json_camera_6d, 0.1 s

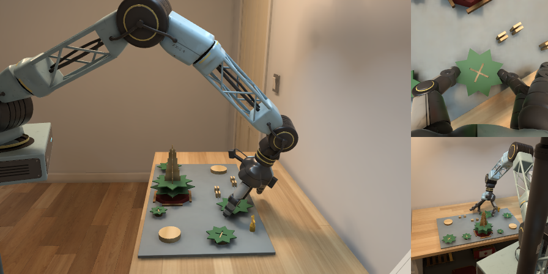R 97 208 1037, -41 79 46, 49 -24 84, 83, tips 0 -55 176, 30 125 157, 0 51 178, -30 125 157. Camera 529, 3 -96 -29
{"arm": {"position": [0.097, 0.208, 1.037], "rotation": [-0.774, -0.565, 0.287, 0.487, -0.240, 0.840], "gripper": 0.083, "thumb": [0.000, -0.055, 0.176], "index": [0.030, 0.125, 0.157], "middle": [0.000, 0.051, 0.178], "ring": [-0.030, 0.125, 0.157]}}

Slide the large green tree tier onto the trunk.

{"arm": {"position": [0.098, 0.208, 1.037], "rotation": [-0.774, -0.564, 0.287, 0.487, -0.240, 0.840], "gripper": 0.067, "thumb": [0.000, -0.052, 0.176], "index": [0.030, 0.121, 0.160], "middle": [0.000, 0.044, 0.178], "ring": [-0.030, 0.120, 0.161]}}
